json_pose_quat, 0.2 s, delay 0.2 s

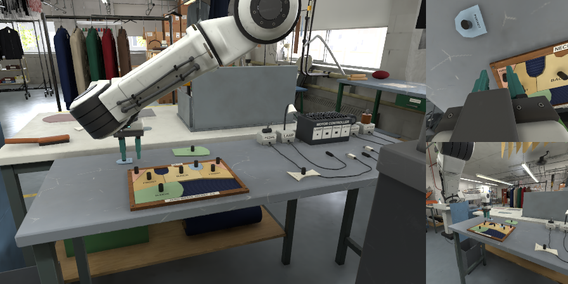R 781 222 925, -1 0 -100, -17 -99 0, 38. Base. Camera -170 281 1295, 88 -33 -33, -35 -94 1
{"arm": {"position": [0.781, 0.222, 0.925], "rotation": [0.001, 0.996, -0.086, -0.003], "gripper": 0.038}, "base": [0.000, 0.000, 0.000]}

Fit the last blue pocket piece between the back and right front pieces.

{"arm": {"position": [0.870, 0.241, 0.916], "rotation": [0.000, 0.996, -0.086, -0.001]}}
